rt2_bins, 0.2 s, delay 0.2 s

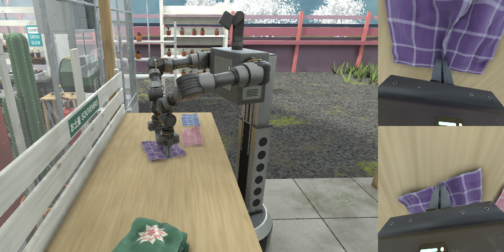R 493 -111 813, 0 0 -100, -100 0 0, 2. L 493 107 813, 0 0 -100, -100 0 0, 2. Base. Camera 854 1376 1486, -33 -87 -36, -94 35 0

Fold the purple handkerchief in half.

0 128 128 141 128 128 127 253 129 128 142 128 128 128 253 128 128 128
